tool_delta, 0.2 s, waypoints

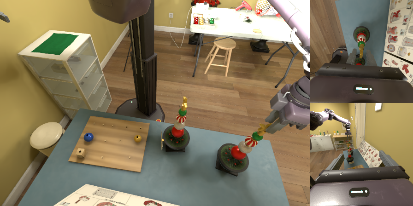R -531 213 490, 86 7 -51, -50 -10 -86, 110. L 361 403 244, 0 100 0, -37 0 -93, 30. Base. Camera 765, 1 78 63, 100 -1 0

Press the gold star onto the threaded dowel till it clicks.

R500500499500500500500 L479491460500500500500 B500500500
